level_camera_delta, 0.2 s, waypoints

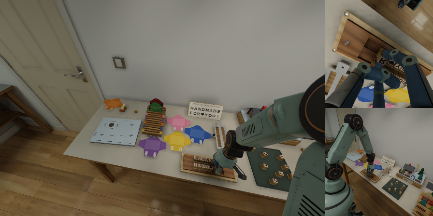R 293 667 242, 1 100 -2, -99 2 14, 26, tips 0 29 102, 16 9 148, -14 8 147. Base. Head 11 44. Camera 737, 0 70 71, 100 0 0

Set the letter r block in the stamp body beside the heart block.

R497502501499499499485i493499498m506498497 B500500500
